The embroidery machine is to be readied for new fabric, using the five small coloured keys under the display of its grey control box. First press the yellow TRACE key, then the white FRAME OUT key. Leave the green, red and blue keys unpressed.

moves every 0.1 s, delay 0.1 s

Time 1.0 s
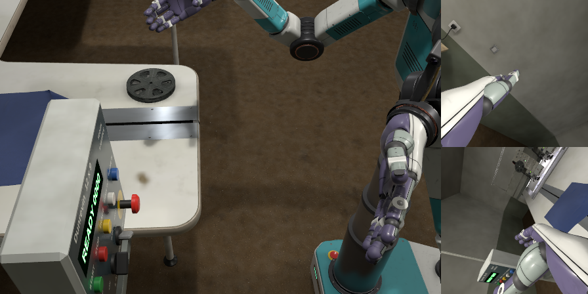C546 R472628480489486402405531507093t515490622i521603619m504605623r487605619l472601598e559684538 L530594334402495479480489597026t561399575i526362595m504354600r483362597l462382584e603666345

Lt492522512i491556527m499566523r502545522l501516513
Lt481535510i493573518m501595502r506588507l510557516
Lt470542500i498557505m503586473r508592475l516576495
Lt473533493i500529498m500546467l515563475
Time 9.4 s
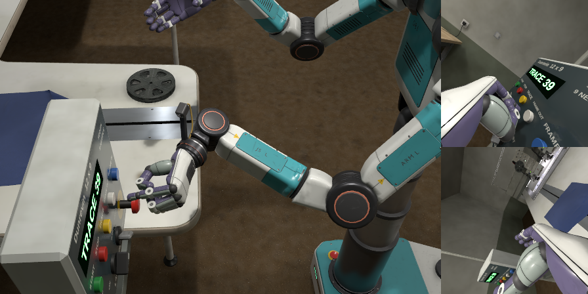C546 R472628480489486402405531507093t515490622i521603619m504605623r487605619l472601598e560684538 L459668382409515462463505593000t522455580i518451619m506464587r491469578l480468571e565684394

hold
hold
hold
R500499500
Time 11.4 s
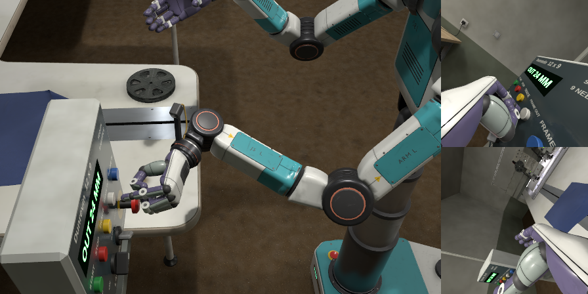C546 R471628480489486402405531506093t515490622i521603619m504605623r487605619l472601598e559684538 L459667382409515462463505593000t522455580i518450619m506464587r491469578l480468571e566685392

L539489501e522510482
L536488502
L530488502e517510496
L522491501e514511504
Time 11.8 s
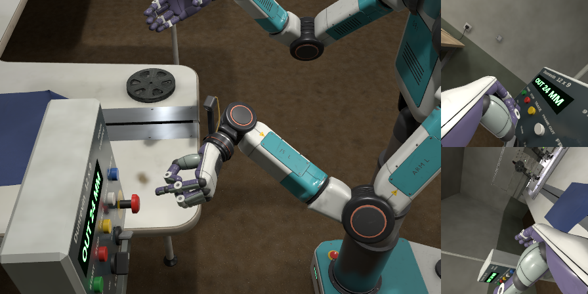C546 R472628480489486402405531507093t515490622i521603619m504605623r487605619l472601598e560684538 L475663383409515463463505593000t522455580i518450619m506464587r491469578l480468571e575689387

L515493500e509508505
L508495500
L503498500
hold
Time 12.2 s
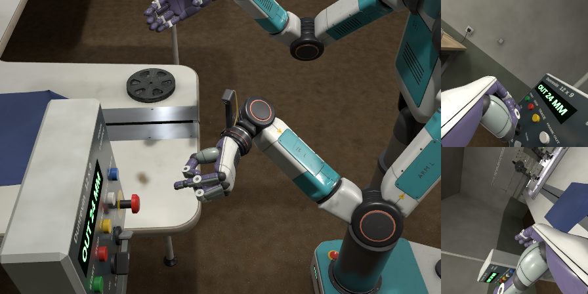C546 R472628480489486402405531507093t515490622i521603619m504605623r487605619l472601598e560684538 L481660383409515463463505593000t522455580i518450619m506464587r491469578l480468571e578691388

hold
Lt499500502i500497501m500499501
Lt498503515i499485504m499496508r500499505l500500501
Lt496521535i500468504m498475528r499490524l498495514
Lt495542538i502455499m498456533r497461541l494475530
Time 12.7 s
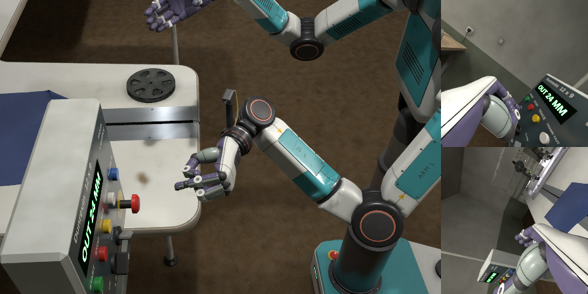C546 R472628480489486402405531507093t515490622i521603619m504605623r487605619l472601598e560684538 L481661383409515462463505593000t521456590i517440622m505461593r491468582l480468572e578691388

Lt495551524i504466497m499445524r495437535l491448530
Lt497537508i504479496m500460509r497445517l493443514
Li502491497m500474501r501467501l498461499
Li501496499r501483496l500479493
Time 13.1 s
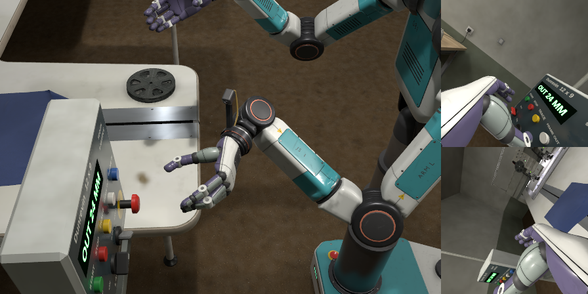C546 R472628480489486402405531507093t515490622i521603619m504605623r487605619l472601598e560684538 L481660383409515462463505593091t515507622i521399620m504404623r486406623l471413605e578691388

Lm500494500l501490495
hold
hold
hold
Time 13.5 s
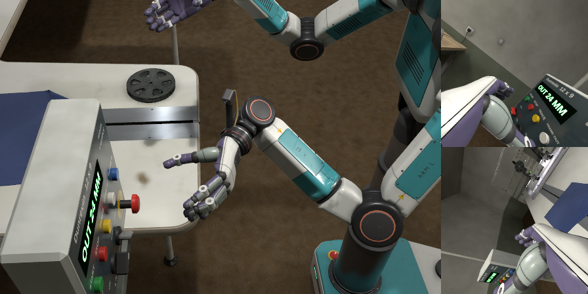C546 R472628480489486402405531507093t515490622i521603619m504605623r487605619l472601598e560684538 L481660383409515462463505593093t515510622i521397619m504395623r487395619l472399599e578691388

hold
hold
hold
hold
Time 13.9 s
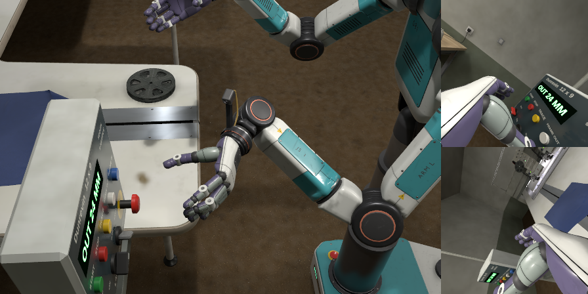C546 R472628480489486402405531507093t515490622i521603619m504605623r487605619l472601598e560684538 L481660383409515462463505593093t515510622i521397619m504395623r487394619l472399599e578691388

hold
hold
hold
hold
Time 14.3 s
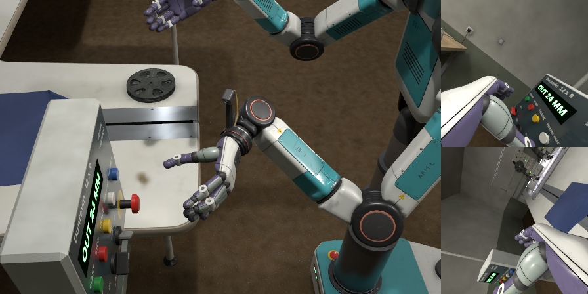C546 R472628480489486402405531507093t515490622i521603619m504605623r487605619l472601598e560684538 L481660383409515462463505593093t515510622i521397619m504395623r487394619l472399599e578691388

done
